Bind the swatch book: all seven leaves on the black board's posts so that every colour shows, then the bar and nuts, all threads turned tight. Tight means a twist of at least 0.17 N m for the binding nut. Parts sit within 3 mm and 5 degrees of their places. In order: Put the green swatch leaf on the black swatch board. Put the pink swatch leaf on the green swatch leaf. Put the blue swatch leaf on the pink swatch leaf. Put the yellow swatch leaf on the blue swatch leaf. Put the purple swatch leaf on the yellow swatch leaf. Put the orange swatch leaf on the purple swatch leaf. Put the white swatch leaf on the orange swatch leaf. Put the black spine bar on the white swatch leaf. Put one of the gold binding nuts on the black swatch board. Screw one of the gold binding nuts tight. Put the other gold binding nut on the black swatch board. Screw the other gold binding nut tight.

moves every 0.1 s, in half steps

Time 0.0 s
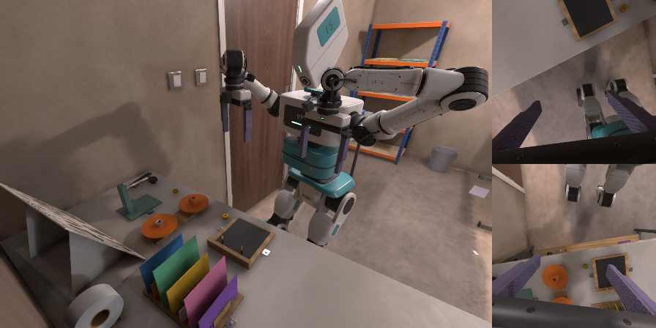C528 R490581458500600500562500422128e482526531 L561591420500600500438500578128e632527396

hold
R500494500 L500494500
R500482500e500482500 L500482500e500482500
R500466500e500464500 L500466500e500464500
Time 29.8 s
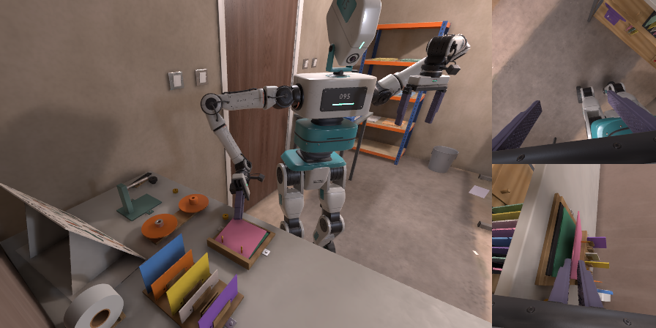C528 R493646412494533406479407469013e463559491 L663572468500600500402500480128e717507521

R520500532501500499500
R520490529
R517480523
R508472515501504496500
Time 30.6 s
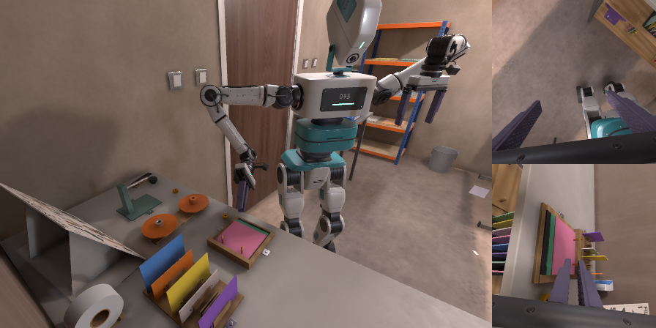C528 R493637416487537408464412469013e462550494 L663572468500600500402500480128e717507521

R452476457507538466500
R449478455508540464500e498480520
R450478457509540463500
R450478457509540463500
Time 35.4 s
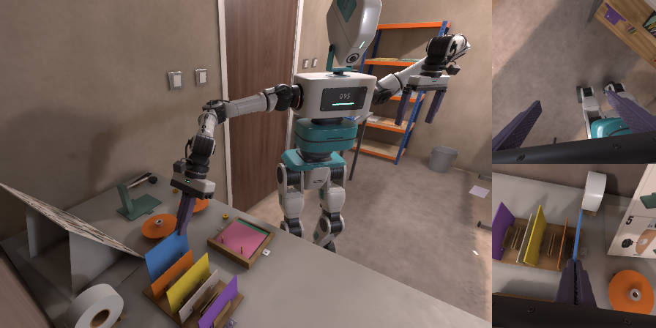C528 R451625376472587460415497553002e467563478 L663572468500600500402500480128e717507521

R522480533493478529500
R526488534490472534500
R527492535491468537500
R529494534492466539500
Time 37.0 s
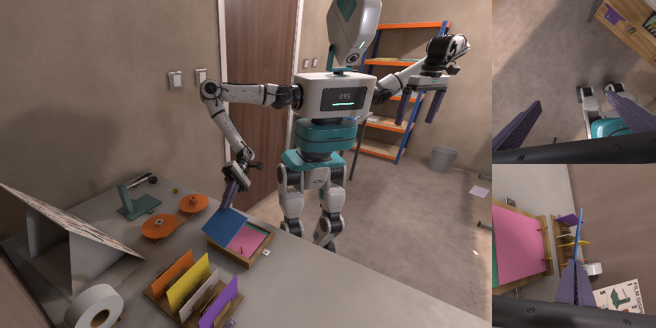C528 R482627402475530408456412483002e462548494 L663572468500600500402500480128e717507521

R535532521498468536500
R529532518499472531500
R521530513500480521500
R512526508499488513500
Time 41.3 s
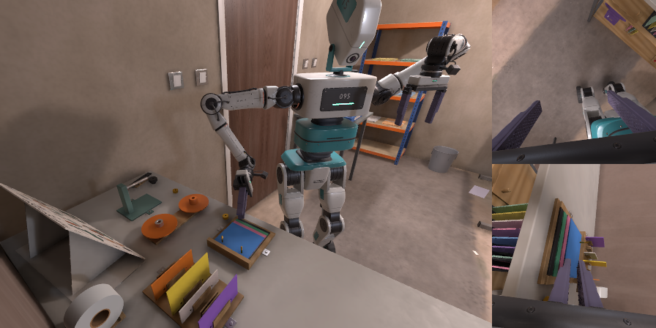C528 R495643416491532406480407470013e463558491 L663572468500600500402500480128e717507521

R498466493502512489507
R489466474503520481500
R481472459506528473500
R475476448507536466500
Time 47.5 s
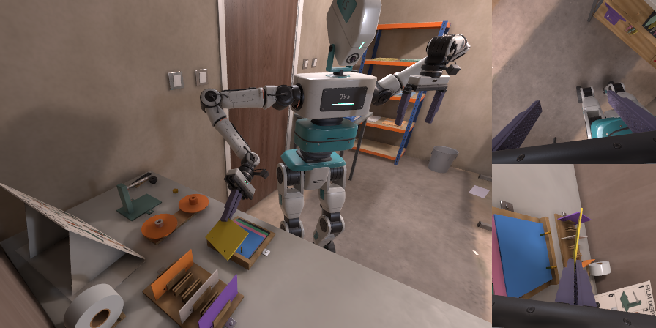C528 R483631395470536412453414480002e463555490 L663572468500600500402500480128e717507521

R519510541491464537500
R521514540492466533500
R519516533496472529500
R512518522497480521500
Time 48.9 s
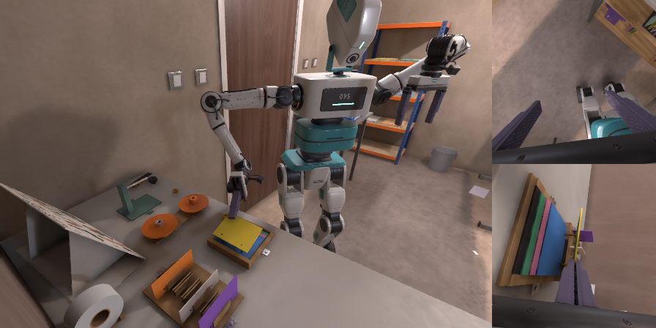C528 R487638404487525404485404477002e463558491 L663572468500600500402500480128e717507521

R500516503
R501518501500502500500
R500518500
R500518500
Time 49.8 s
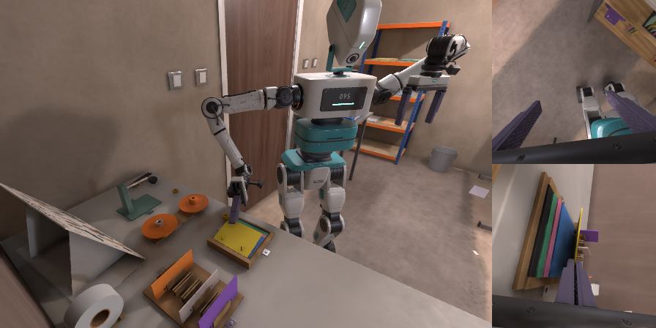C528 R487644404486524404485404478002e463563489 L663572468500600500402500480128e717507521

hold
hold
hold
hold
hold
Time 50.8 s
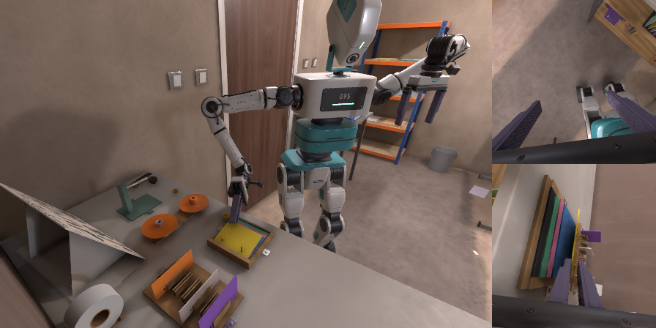C528 R488645406487528405483405475013e463562489 L663572468500600500402500480128e717507521

R517502529
R520496532
R520488529
R515478522501500499500
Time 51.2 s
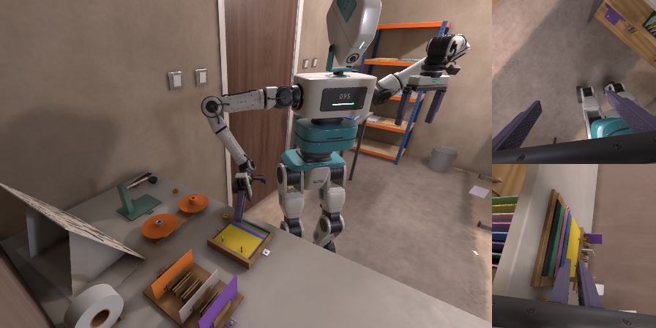C528 R492644412487529405482405473013e463561490 L663572468500600500402500480128e717507521

R510470507503506494500
R505466488502512489507
R500470467503520481500
R496476451506528473500
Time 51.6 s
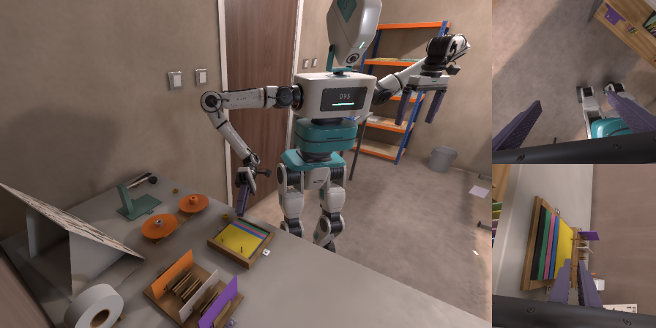C528 R494637410481533407472408473013e463557491 L663572468500600500402500480128e717507521

R495482439507536466500
R497486435508538461500
R495486434508540461500
R495486434508540461500
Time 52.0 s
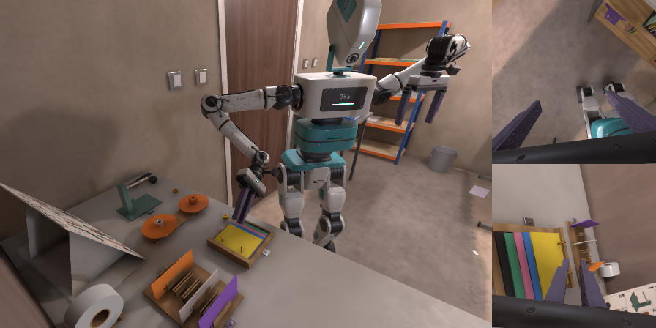C528 R493634396467545417441421481020e464561487 L663572468500600500402500480128e717507521

R498488434509540460500
R499488435509540460500
R499488435509538463500e524528449
R498488436509538463500
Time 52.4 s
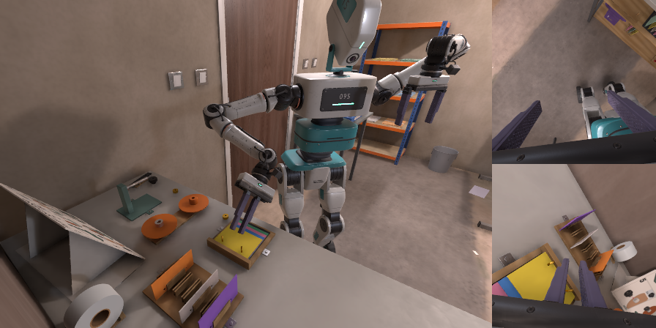C528 R492631381460561431418443498020e468568478 L663572468500600500402500480128e717507521

R501488436508540461500
R504488436509540460500
R505486435508540461500
R504486436508538461500
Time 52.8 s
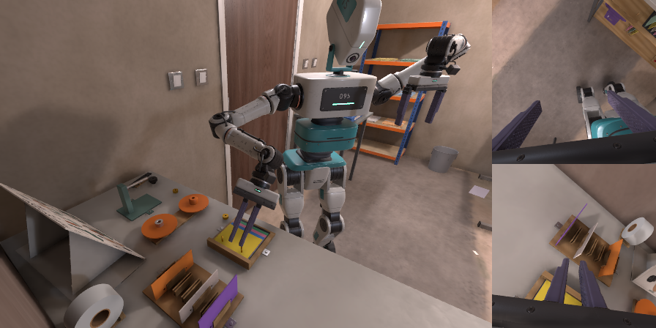C528 R493628367462577448408469522020e477574464 L663572468500600500402500480128e717507521

R504486436508538461500
R502486435507538463500
R504494439505534467500
R500504446506530473500
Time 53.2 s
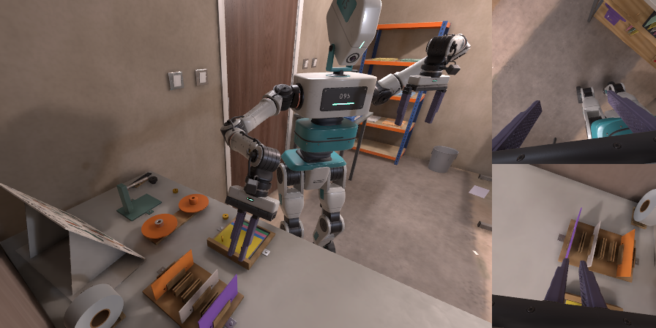C528 R494625353474589463412493546020e491575450 L663572468500600500402500480128e717507521

R496516459503520481500
R493524472500510492500
R489522485499506499500
R491516492
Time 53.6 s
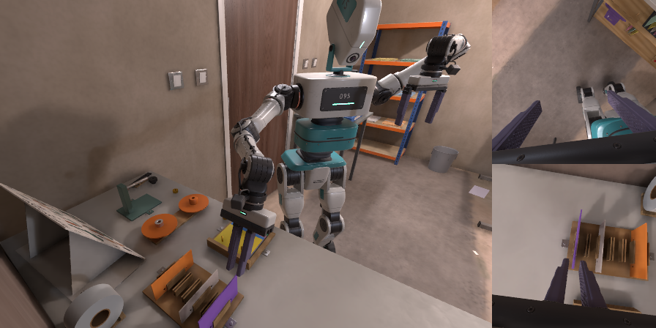C528 R493630346479592467417501556020e499574443 L663572468500600500402500480128e717507521

R496508496
hold
hold
hold
hold
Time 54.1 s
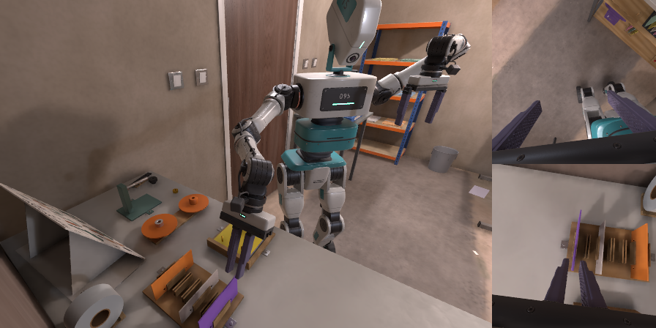C528 R493631346478592467417500556020e500574443 L663572468500600500402500480128e717507521

R499506499
R496510496
R495518493499498499500
R495522490
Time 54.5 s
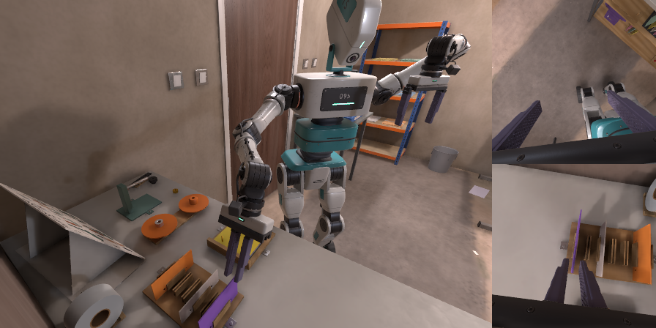C528 R492633345479592466417501555020e500574443 L663572468500600500402500480128e717507521

R494526492
R495526490
R495520493
R497512494
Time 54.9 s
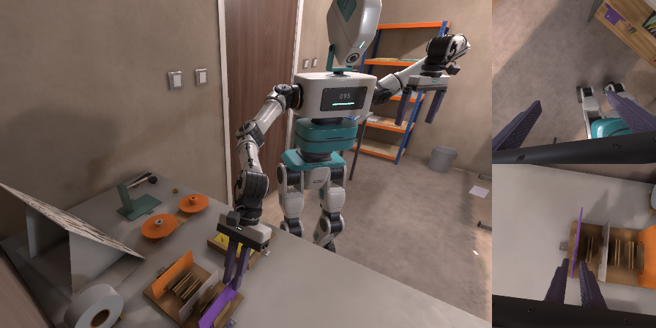C528 R491638343479592466417501555020e503575441 L663572468500600500402500480128e717507521

R497506497500500500500
hold
hold
R501498499500500500480
hold
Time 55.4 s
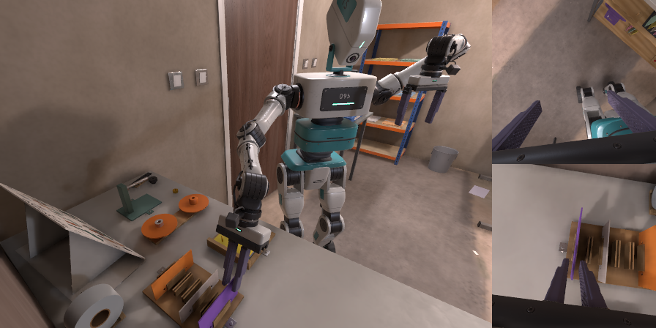C528 R490639343479592466416501555020e504575441 L663572468500600500402500480128e717507521

hold
hold
hold
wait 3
R503494503
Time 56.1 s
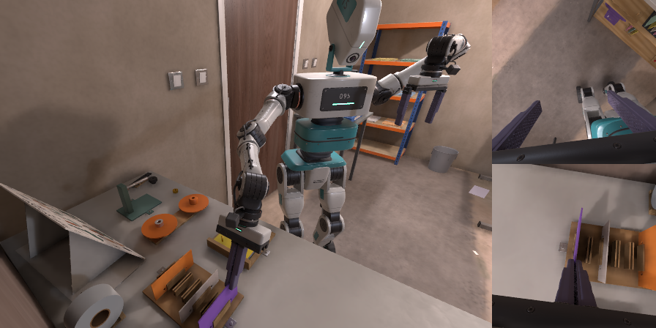C528 R490639343479592466417501555002e504575441 L663572468500600500402500480128e717507521

R506488508
R509476517500498500500
R511466523500496503500
R510466531499490510500
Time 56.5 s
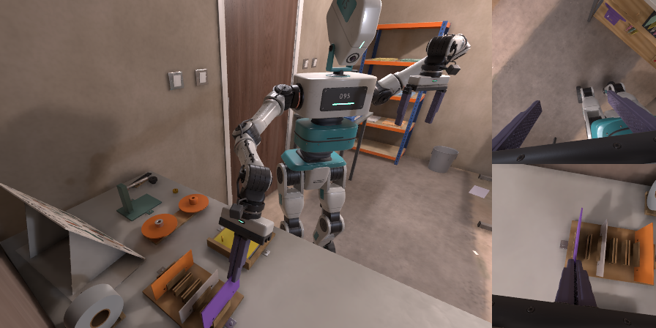C528 R492634346478591466416500554002e499576444 L663572468500600500402500480128e717507521

R505474539497484519500
R498484547496476529500
R493492550495468533500
R491498551495464536500
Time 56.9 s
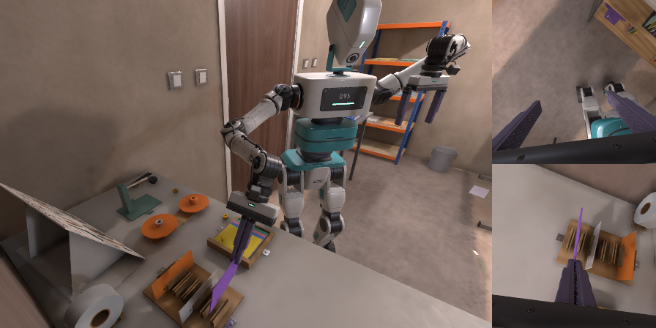C528 R492630355467584458409485539002e487577454 L663572468500600500402500480128e717507521

R490500550493464537500
R491500549493464537500
R491500549493464537500
R491500549492464539500
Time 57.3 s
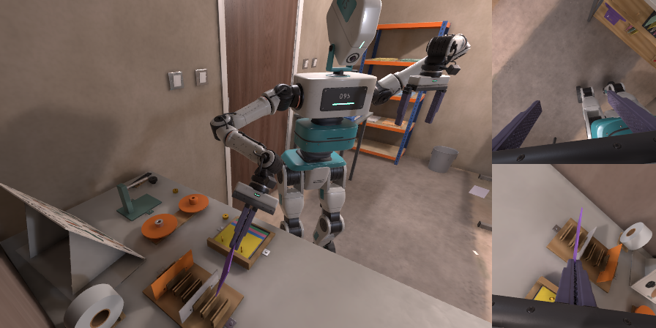C528 R491629366459571443410460515002e475574466 L663572468500600500402500480128e717507521

R490502550492464539500
R490504550493464537500
R490504550493464537500
R491506549492464539500
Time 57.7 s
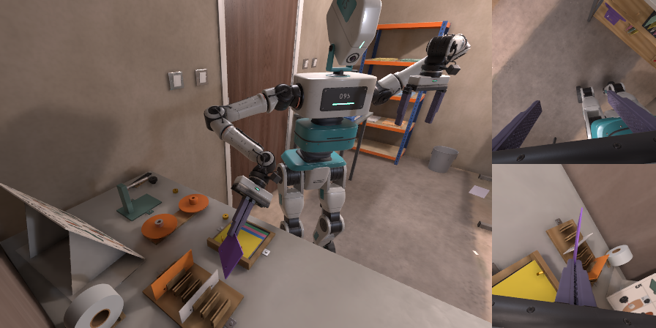C528 R489630378458555427424435495002e468568478 L663572468500600500402500480128e717507521

R491508549492464539500
R491508549493464537500
R491508549493464537500
R491510551492464539500
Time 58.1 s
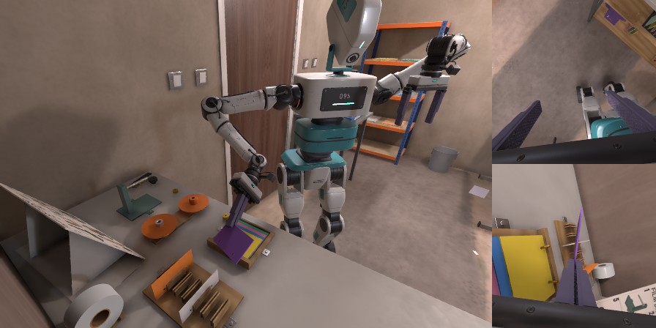C528 R487632389467539414449416481002e464561487 L663572468500600500402500480128e717507521

R494512551492464539500
R495514547493468534500
R496516540493474529500
R499518528495480520500
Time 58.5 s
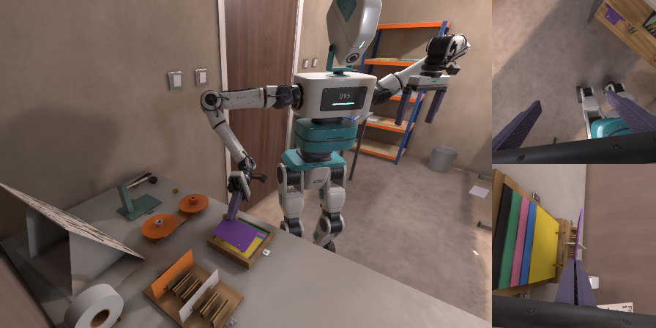C528 R486635399480528406478405477002e463557490 L663572468500600500402500480128e717507521

R501520517496488513500
R500516508
R499510501
R499504499501500501500
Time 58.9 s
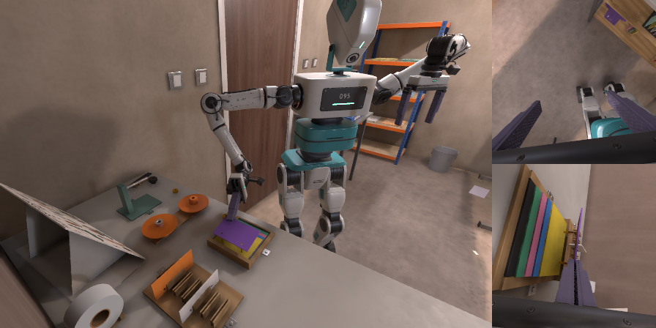C528 R486638401484525405484404478002e463559490 L663572468500600500402500480128e717507521

hold
R500500500
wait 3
R500502500499500499500
R500506500
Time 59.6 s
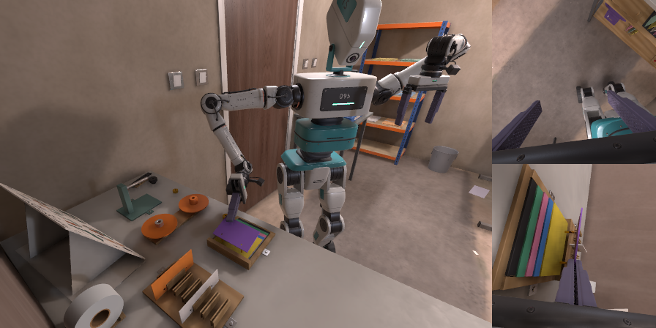C528 R486639401484525405485404477002e463559490 L663572468500600500402500480128e717507521

R500510500
R500512500
R500516500
R500516500
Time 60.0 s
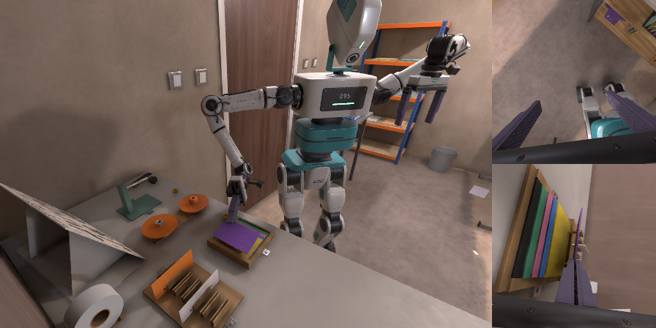C528 R486641401484525405484404478002e463561489 L663572468500600500402500480128e717507521

R501514501
R501512501
R500508500
hold
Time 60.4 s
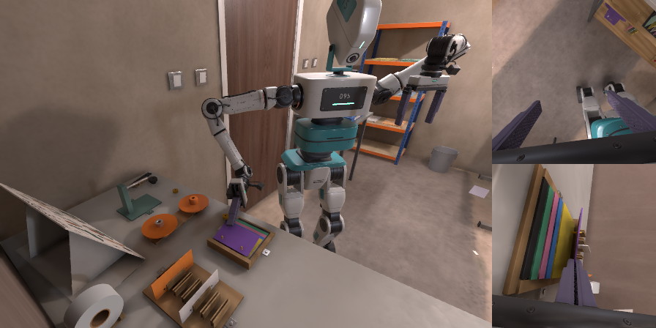C528 R486644401484525405484404478002e464563489 L663572468500600500402500480128e717507521

hold
hold
R500500500500500500511
hold
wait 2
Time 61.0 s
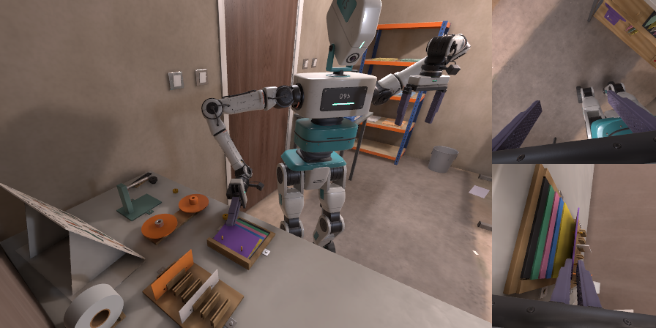C528 R486644401484525405484404477013e464563489 L663572468500600500402500480128e717507521

hold
hold
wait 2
R501502501501500499500
R505502507
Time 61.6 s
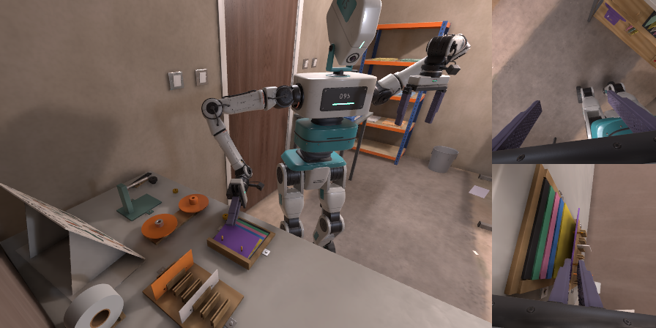C528 R486644402484526405484404477013e464563489 L663572468500600500402500480128e717507521

R509502514503500497500
R514502523
R517500529
R520496532
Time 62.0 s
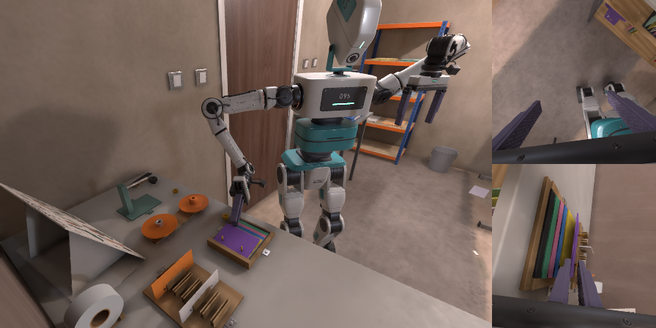C528 R489644407484527405483405476013e463563489 L663572468500600500402500480128e717507521

R518486527
R514476521501500499500
R505470510503504494500
R493468496502512489500
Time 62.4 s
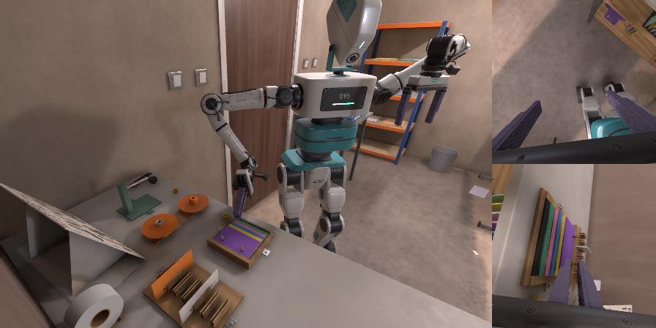C528 R491639411483529406479405475013e463559490 L663572468500600500402500480128e717507521

R482472481503520481507
R471480469506528473500
R466486464507534466500
R463490461509536463500
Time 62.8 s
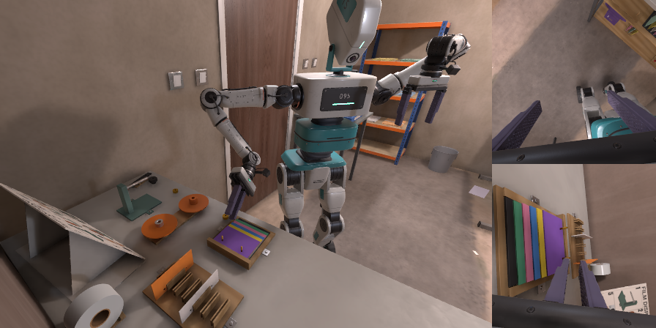C528 R485635404470538413454414478020e463555491 L663572468500600500402500480128e717507521

R463492461509538463500
R463490461508538461500
R464492462509538460500
R464492462511538461500
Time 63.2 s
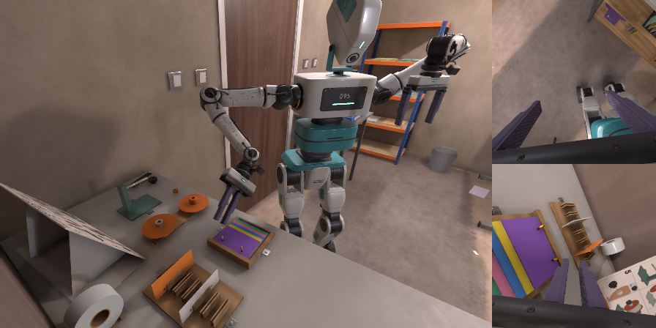C528 R477633395460554426426433491020e463553491 L663572468500600500402500480128e717507521

R465492461509538463500
R467492462509538463500
R468494463508538461500
R468492463508540461500
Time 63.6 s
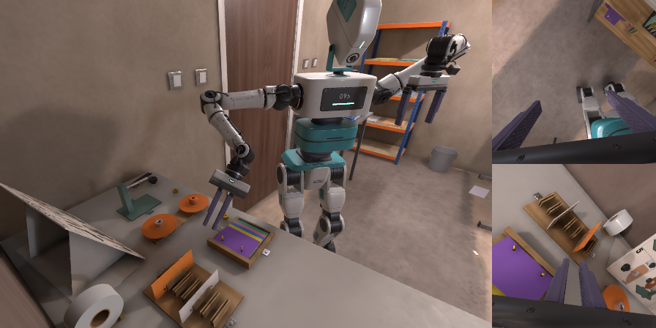C528 R469631386459570442411457511020e463556488 L663572468500600500402500480128e717507521

R470492462511538461500
R471492463511538461500
R471490463508538461500
R472490462508538461500e523526448
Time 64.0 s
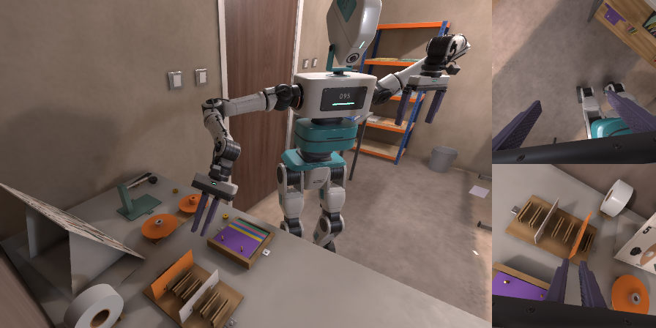C528 R463629378468585459408483536020e466563480 L663572468500600500402500480128e717507521

R474494463507536466500e527522443
R478502464507530471500
R480514471506522478500
R485524478502514486500
